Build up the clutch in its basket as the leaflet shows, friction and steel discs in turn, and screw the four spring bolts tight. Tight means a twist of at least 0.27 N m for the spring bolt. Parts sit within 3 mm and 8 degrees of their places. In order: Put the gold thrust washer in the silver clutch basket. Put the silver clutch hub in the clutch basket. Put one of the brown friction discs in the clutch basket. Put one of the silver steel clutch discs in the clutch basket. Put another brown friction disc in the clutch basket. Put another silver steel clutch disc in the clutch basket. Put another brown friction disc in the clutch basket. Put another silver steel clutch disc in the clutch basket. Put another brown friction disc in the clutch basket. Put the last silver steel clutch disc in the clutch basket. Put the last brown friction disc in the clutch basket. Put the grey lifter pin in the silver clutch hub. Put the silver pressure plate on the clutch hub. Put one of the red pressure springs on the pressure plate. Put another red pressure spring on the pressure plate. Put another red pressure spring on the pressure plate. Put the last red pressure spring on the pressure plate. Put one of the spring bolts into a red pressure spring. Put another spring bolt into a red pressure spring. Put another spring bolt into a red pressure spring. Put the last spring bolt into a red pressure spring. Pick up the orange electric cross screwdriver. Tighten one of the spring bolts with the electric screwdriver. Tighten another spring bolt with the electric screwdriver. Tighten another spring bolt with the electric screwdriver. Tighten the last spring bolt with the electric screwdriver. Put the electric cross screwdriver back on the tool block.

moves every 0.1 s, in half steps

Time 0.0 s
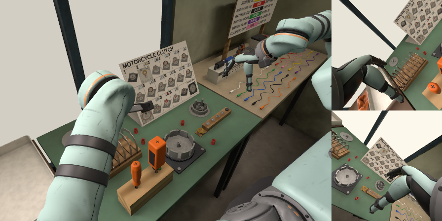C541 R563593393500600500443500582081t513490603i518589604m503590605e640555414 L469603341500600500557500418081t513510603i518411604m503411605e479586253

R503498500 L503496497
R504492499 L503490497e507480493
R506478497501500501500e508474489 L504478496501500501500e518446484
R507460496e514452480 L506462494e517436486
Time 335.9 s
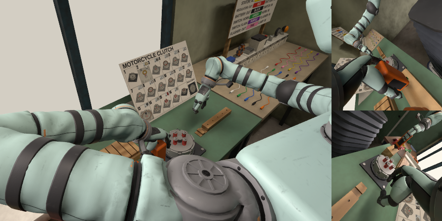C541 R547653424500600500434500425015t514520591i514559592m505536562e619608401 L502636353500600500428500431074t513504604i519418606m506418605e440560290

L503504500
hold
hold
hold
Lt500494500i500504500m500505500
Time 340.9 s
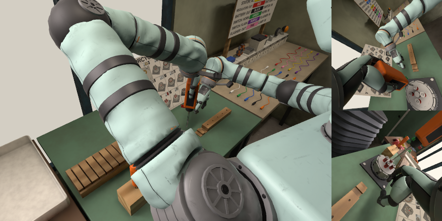C541 R547653424500600500434500424015t514520591i514559592m505536562e619608401 L530609397501600499479499402036t513486605i520437605m505437605e470536332

L497516493
L498506496
L500500497
L500498497
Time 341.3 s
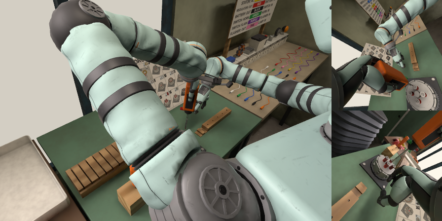C541 R547653424500600500434500425015t514520591i514559592m505536562e619608401 L529611397500600500480500402036t513486605i520437605m505437605e470537333

hold
hold
hold
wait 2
L498496496
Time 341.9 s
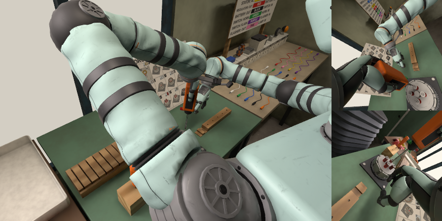C541 R547653424500600500434500425015t514520591i514559592m505536562e619608401 L529612397500600500480500402036t513486605i520437605m505437605e470537333

hold
hold
hold
L500498500497500500500
L500502503494500501500t501474493i498512498
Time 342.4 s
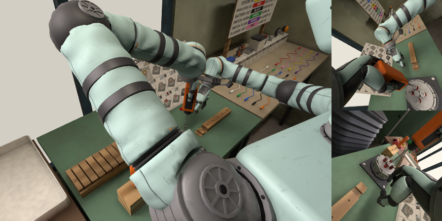C541 R547653424500600500434500425015t514520591i514559592m505536562e619608401 L529612397500600499480499402036t513486605i520437605m505437605e470537333

L500504503
L501508498
L501506496
L501502496
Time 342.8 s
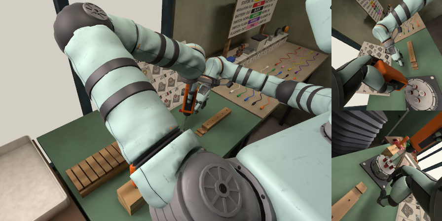C541 R547653424500600500434500424015t514520591i514559592m505536562e619608401 L529614397500600497480497402036t512486604i520437605m505437605e470538334

L500500497
L500500497
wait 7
L500500497
L500502497
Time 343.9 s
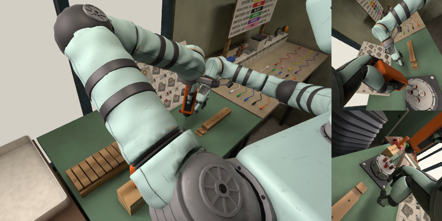C541 R547653424500600500434500424015t514520591i514559592m505536562e619608401 L529615397500600498480498402036t512486604i520437605m505437605e470539334

L500504497
L500506497
L500506497
L500506497
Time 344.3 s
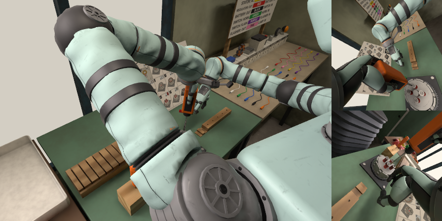C541 R547653424500600500434500425015t514520591i514559592m505536562e619608401 L529615397500600498480498402036t512486604i519437605m505437605e470539335

hold
L499506494
hold
L500506497
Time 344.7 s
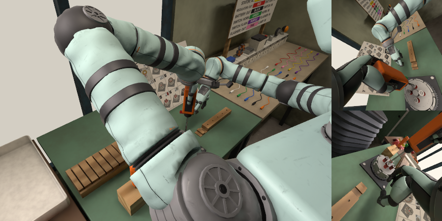C541 R547653424500600500434500424015t514520591i514559592m505536562e619608401 L529616397500600498481498402036t512486604i519437605m505437605e470540335

hold
hold
hold
L498506496
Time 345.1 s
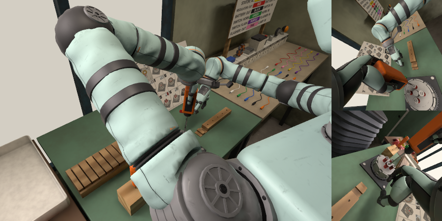C541 R547653424500600500434500425015t514520591i514559592m505536562e619608401 L529616397500600498480498402036t513486604i519437605m505437605e470540335

Lt500475493m500512497
hold
hold
L500506497
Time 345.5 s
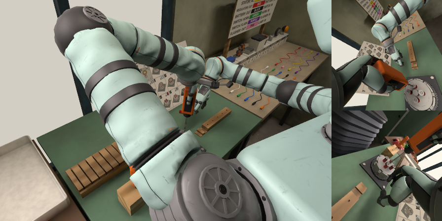C541 R547653424500600500434500425015t514520591i514559592m505536562e619608401 L529616397500600498480498402036t511486604i519437605m505437605e470540335

hold
hold
hold
R500496497
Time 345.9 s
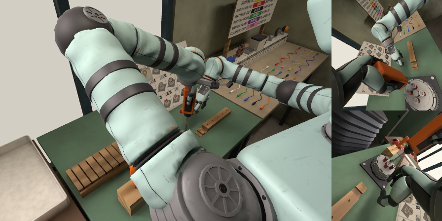C541 R547653424500600500434500424015t514520591i514559592m505536562e619608401 L529616397500600498480498402036t511486604i519437605m505437605e470540335

hold
L500506497
hold
hold
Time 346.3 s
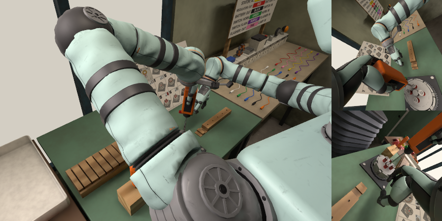C541 R547653424500600500434500425015t514520591i514559592m505536562e619608401 L529616397500600498480498402036t511486604i519437605m505437605e470540335

hold
hold
L499506494
Lt503475494
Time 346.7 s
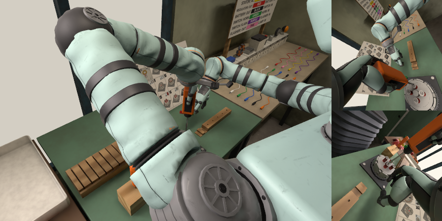C541 R547653424500600500434500424015t514520591i514559592m505536562e619608401 L529616397500600498480498402036t511486604i519437605m505437605e470540335

hold
hold
hold
hold
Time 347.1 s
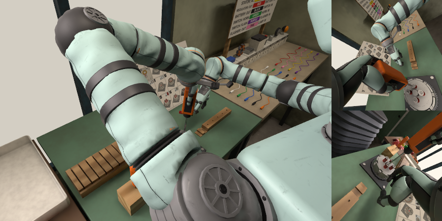C541 R547653424500600500434500425015t514520591i514559592m505536562e619608401 L529616397500600498480498402036t512486604i519437605m505437605e470540335

hold
hold
L500506497
hold
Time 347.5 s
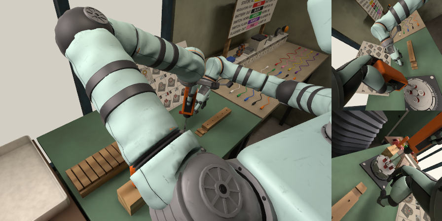C541 R547653424500600500434500424015t514520591i514559592m505536562e619608401 L529616397500600498480498402036t512486604i519437605m505437605e470540335

hold
hold
L500502497
hold
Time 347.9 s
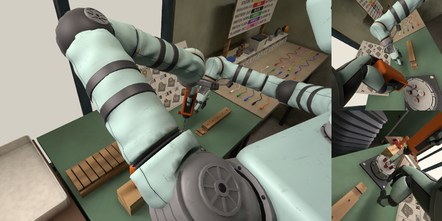C541 R547653424500600500434500425015t514520591i514559592m505536562e619608401 L529617397500600497480497402036t512486604i520437605m505437605e470540335

hold
hold
hold
hold
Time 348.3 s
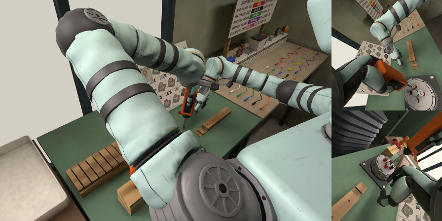C541 R547653424500600500434500425015t514520591i514559592m505536562e619608401 L529617397500600498480498402036t512486604i520437605m505437605e470541335

hold
hold
hold
hold
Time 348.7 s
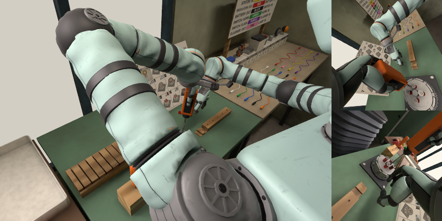C541 R547653424500600500434500424015t514520591i514559592m505536562e619608401 L529617397500600498480498402036t512486604i520437605m505437605e470541335

hold
L500504497
hold
hold
